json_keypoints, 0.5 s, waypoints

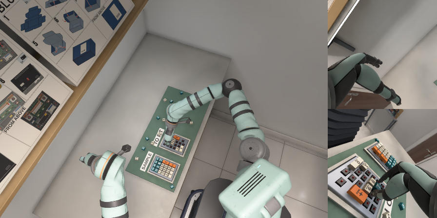R 436 -238 896, 1 1 -100, 2 100 1, 14, tips 13 21 105, 13 58 106, 5 37 60. L 568 71 1302, 0 0 -100, -100 0 0, 81, tips 13 10 103, 18 -89 104, 3 -90 105. Base. Camera 262 160 2113, 20 -41 -89, -92 -40 -3
{"right": {"points": [434.7, -239.2, 1016.4, 435.4, -254.7, 896.2, 436.0, -221.0, 896.6], "thumb": [12.6, 21.0, 104.9], "index": [13.0, 57.6, 105.7], "middle": [5.1, 37.1, 59.8]}, "left": {"points": [567.3, 70.2, 1421.6, 517.3, 70.6, 1301.4, 617.9, 70.6, 1301.7], "thumb": [12.7, 10.3, 103.3], "index": [17.8, -89.0, 104.3], "middle": [3.4, -89.5, 105.2]}, "base": [0.0, 0.0, 0.000]}

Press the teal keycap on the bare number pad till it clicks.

{"right": {"points": [439.5, -259.3, 1024.6, 439.4, -277.9, 904.5, 439.3, -239.4, 904.7], "thumb": [12.5, 17.9, 103.9], "index": [12.9, 60.7, 105.7], "middle": [5.0, 37.1, 60.9]}, "left": {"points": [567.1, 69.8, 1421.6, 517.2, 70.2, 1301.5, 617.8, 70.2, 1301.8]}, "base": [-0.1, 0.1, 0.000]}
